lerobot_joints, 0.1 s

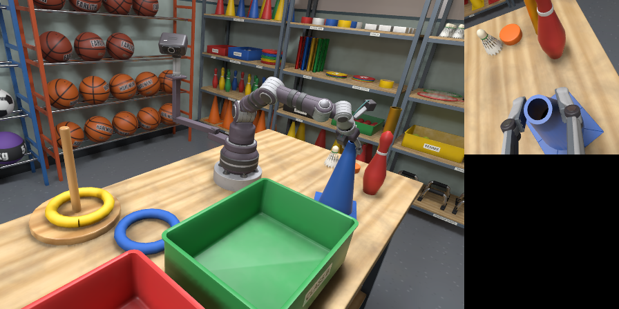R joints -56 52 48 68 -29 67 121, -104 326 213, -72 2 -69, 6 100 -3, 31. Camera 754 575 532, -71 -57 -42, -66 75 9
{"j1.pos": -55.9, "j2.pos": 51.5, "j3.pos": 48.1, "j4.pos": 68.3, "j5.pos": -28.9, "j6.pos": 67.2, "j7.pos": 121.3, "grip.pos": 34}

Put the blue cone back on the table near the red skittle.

{"j1.pos": -56.1, "j2.pos": 52.1, "j3.pos": 48.2, "j4.pos": 67.8, "j5.pos": -28.7, "j6.pos": 67.7, "j7.pos": 121.5, "grip.pos": 62}
